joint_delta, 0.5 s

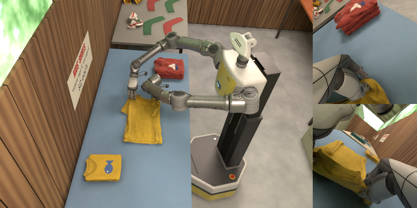R joints 46 65 -59 82 136 -43 -77, 644 -317 51, 12 31 -94, 34 88 33, 0, tips 18 45 135, 27 55 136, 7 55 136, -12 51 131. L joints 85 -6 -95 49 -75 54 144, 481 -266 48, 6 33 -94, 19 92 33, 0, tips 19 -52 131, 26 -65 137, 5 -58 136, -11 -53 132. Torso joints 743. Base. Camera 877 1109 1590, -19 -64 -74, -97 23 4

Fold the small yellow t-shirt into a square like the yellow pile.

R482497518474518478465500t507546471i490471484m498484491r500500500 L496467497456503504490500t504467478i494531485m501514493r500500500 B500500500
